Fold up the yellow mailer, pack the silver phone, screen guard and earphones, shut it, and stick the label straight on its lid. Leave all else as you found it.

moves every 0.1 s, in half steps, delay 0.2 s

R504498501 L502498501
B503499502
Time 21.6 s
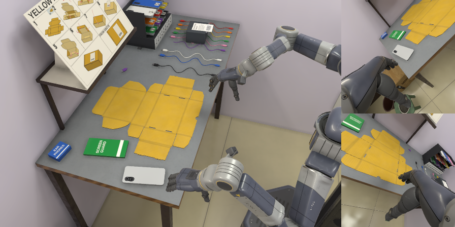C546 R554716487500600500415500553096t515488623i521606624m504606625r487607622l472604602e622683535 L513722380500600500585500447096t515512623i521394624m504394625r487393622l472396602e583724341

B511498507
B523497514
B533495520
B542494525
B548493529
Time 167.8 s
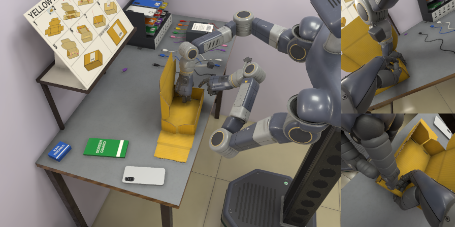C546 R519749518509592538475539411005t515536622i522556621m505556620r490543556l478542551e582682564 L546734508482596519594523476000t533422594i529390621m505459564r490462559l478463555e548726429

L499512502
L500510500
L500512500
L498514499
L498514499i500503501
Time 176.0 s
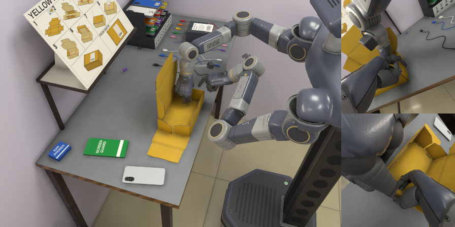C546 R520748517510592538476539411007t516536623i523558623m506558623r490543555l478542551e581682564 L544733510479597509594523475000t533422594i525393623m505459564r490462559l478463555e547722436

Rt499507498 L500500500
Lt501499500i500498499m500501501
Lt509494497i500492496m500503515r500502505l500500501
Lt518487494i499479488m499480552r499496535l500501517
Lt520482487i498475483m499424558r495455561l493481544
Lt514480481i498477481m499389523r492398537l483436543
Lm500411492r494402507l480420517
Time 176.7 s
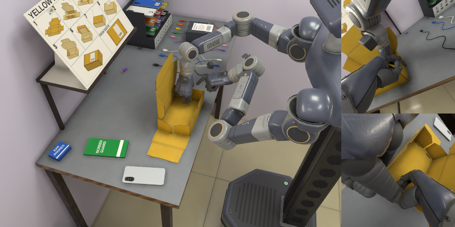C546 R520748517510592538476539411007t516536623i523558623m506558623r490543555l478542551e581682564 L544733510479597509594523476000t542417593i528381617m505463584r490465569l478464558e547722436

Lt501493491i500492492r497441482l488438491
Lt500498497i500504503m501483488l498480491
Lt505507506i498545521m501511504r500505503l501495496
Lt501518516i495589505m501565501r503551515l503521511
Lt490528523i494590462m501592465r506592489l511561503
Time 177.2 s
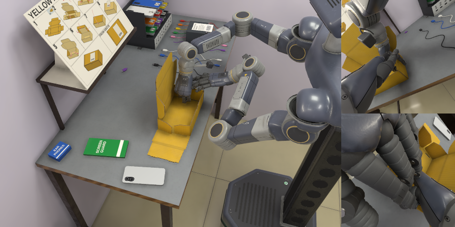C546 R519748517511592537476539411007t516536623i523558623m506558623r490543555l478542551e581682564 L545734510480598509594521475020t557397574i527358599m504367619r483364606l460386593e547722436

Lt477530520i496554446m501574443r506586452l517575472
R506508502502498499500 Lm501530449r504547443l513552452
Lt488512506i500500487l507517459
Lt496503500i500500496m500500493l503500483
Lt498502500m500499495r500499494l501499495
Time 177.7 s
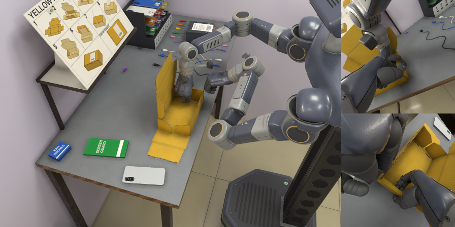C546 R519748517510592538476539411007t515536623i522558623m506558623r490543555l478542551e581682564 L544733510479597509594523476000t539430600i520458567m505461574r490463573l476463573e547722436

L497500503506504502500m500499495
Rt499507498m500498498 L490504512516510503500m500499497
L485506516524514503500
L483506516526516503500e497520447
L483506516524514503500e498518449
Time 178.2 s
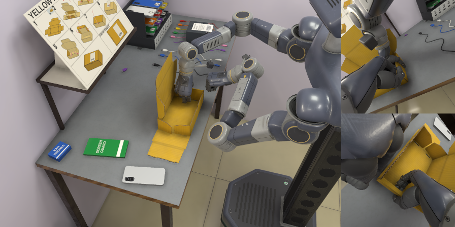C546 R519748517510592538476539411007t515536623i522558623m506558622r490543555l478542551e581682564 L543733511479596515593525473000t535434602i520458564m506460564r490462559l478462555e547723433

L481508515520510502500e502516457
L479508515517508499500e504514466
L477510514513506498500e503510474
L482510511509504498500e503508482
L493512504e503506488
